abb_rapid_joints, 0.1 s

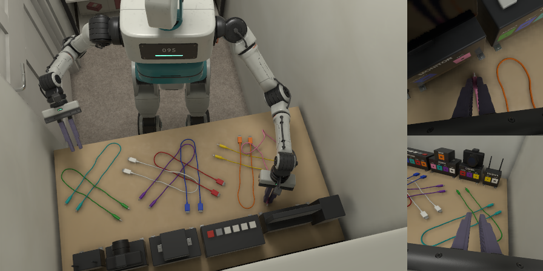R joints -26 31 42 136 70 -66 -21, 418 -364 948, 82 29 -50, 34 -94 0, 18. L joints 50 37 -28 69 47 -88 -3, 624 378 835, 30 -5 -95, -19 -98 0, 11. Torso joints 341. Base. Camera 906 24 2255, -37 7 -93, 5 100 5
T_ROB_R: MoveAbsJ [-26.2,30.8,42.4,135.6,70.3,-66.0,-20.6], vmax, fine, tool0;
T_ROB_R: g_MoveTo 17.8;
T_ROB_L: MoveAbsJ [49.5,36.6,-27.9,68.8,47.1,-87.9,-2.7], vmax, fine, tool0;
T_ROB_L: g_MoveTo 10.7;
Set_torso [340.9];
Set_base [0.0,0.0,0.0];

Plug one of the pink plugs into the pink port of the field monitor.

T_ROB_R: MoveAbsJ [-26.2,30.8,42.4,135.6,70.3,-66.0,-20.5], vmax, fine, tool0;
T_ROB_L: MoveAbsJ [49.6,36.7,-27.9,69.1,47.1,-88.1,-2.6], vmax, fine, tool0;
T_ROB_L: g_MoveTo 0.1;
